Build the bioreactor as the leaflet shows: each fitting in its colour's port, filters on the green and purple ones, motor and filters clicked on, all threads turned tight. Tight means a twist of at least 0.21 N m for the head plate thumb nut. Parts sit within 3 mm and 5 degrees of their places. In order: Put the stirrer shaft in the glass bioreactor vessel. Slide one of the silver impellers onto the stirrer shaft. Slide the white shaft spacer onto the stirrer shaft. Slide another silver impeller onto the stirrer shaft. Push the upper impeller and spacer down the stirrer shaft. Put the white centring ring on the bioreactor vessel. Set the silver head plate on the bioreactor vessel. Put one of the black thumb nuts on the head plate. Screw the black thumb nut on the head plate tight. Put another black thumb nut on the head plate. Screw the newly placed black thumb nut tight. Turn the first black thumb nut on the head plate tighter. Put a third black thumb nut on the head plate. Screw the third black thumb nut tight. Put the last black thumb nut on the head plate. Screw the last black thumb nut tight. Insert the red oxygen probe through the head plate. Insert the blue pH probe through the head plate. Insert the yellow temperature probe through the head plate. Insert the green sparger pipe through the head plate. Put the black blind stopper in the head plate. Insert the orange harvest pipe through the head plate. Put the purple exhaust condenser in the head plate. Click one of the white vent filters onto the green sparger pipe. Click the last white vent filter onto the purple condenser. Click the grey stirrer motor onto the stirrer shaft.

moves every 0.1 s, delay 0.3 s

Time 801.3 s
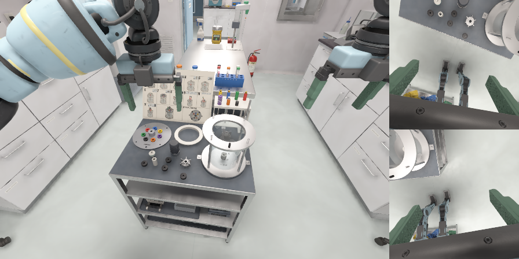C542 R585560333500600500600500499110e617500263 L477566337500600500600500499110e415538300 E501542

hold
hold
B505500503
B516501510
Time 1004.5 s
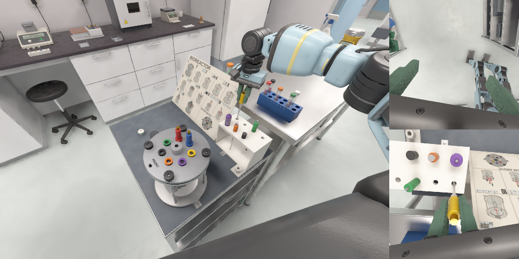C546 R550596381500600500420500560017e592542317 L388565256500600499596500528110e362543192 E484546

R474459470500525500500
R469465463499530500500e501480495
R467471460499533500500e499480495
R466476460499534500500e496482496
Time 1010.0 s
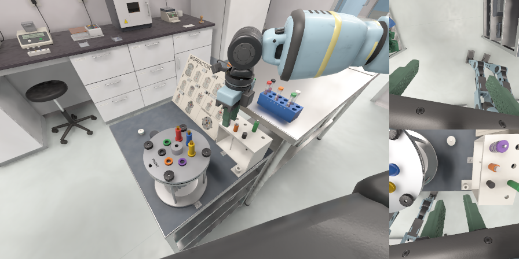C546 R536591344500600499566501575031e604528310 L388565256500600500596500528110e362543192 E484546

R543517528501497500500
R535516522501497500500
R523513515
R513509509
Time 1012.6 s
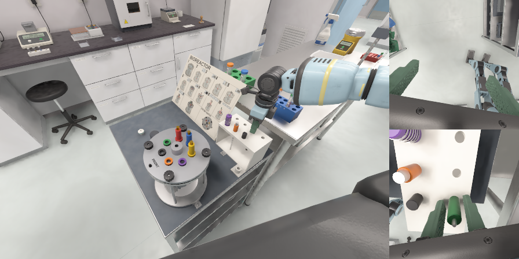C546 R563620363500600499560501580022e611543308 L388565256500600499596500528110e362543192 E484546

hold
R500493500
R500484500
R500475500
R500470500
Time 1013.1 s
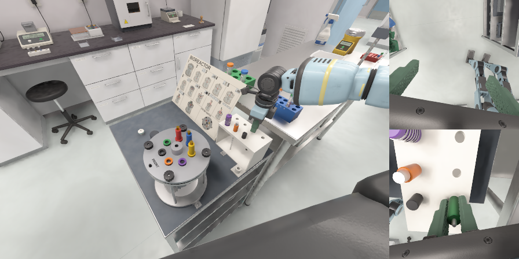C546 R563620362500600499560501580017e611543308 L388565256500600499596500528110e362543192 E484546

R500465500e503486496
R500463500e502484496
R500462500e501484496
R500461500
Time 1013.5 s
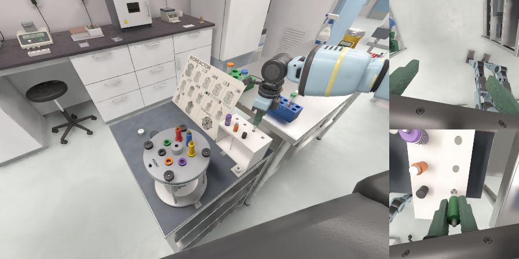C546 R563609362500600499560501580017e612540307 L388565256500600499596500528110e362543192 E484546

R499461499
R496462494
R484461483500498500500
R472463470500495500500e498482497
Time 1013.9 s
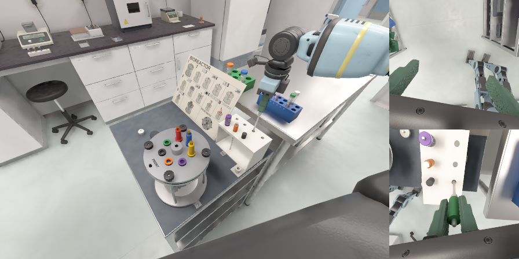C546 R563592363500600499560501580017e613534305 L388565256500600499596500528110e362543192 E484546

R464466465500494500500e493479497
R459469466500495500500
R456473469499495500500
R454473472499494500500
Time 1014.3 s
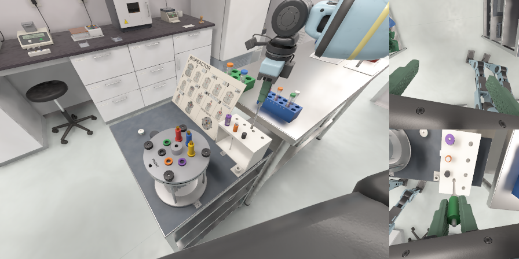C546 R555576353500600499556501583017e613527304 L388565256500600499596500528110e362543192 E484546

R450475474500493500500e468479509
R448477477500493501500e464478508
R446479481500494501500e458481509
R444482485500494500500e454485509
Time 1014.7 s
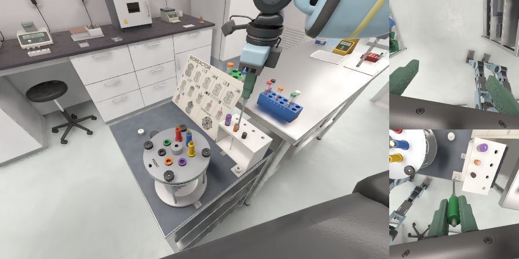C546 R532562338501600499547500588017e601516307 L388565256500600499596500528110e362543192 E484546

R442486489500493500500e449486507
R440492492499493501500e446491506
R440500498500494501500e444499506
R443509502500494500500e445505504
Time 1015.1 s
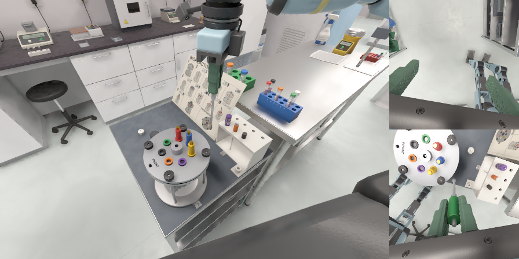C546 R511554332501600499539500592017e586510310 L388565256500600499596500528110e362543192 E484546

R455521504500495500500e457511504
R470528505501497501500e472514505
R486525504e487512505
R496519502e497509504
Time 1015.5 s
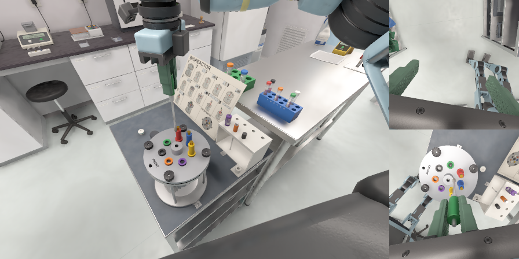C546 R485557332501600498530501595017e557510312 L388565256500600499596500528110e362543192 E484546

R500508501e501502501
hold
hold
hold
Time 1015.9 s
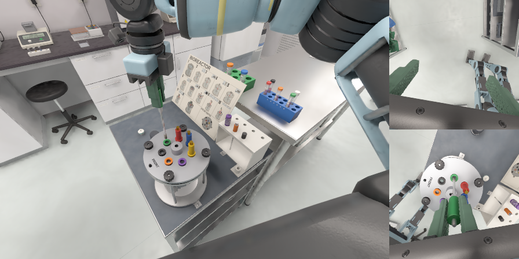C546 R480565333500600499529500596017e554514314 L388565256500600499596500528110e362543192 E484546

hold
hold
hold
R501501500
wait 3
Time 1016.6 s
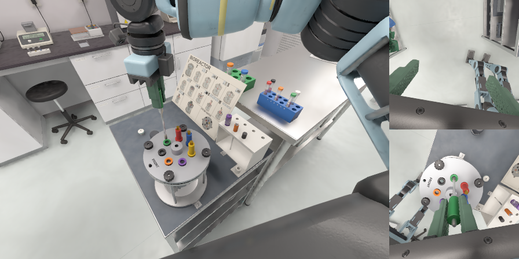C546 R481565333500600499529501596017e555514313 L388565256500600499596500528110e362543192 E484546

R499503500
R499506500
R500510500499500499500
R500511500
R500514500
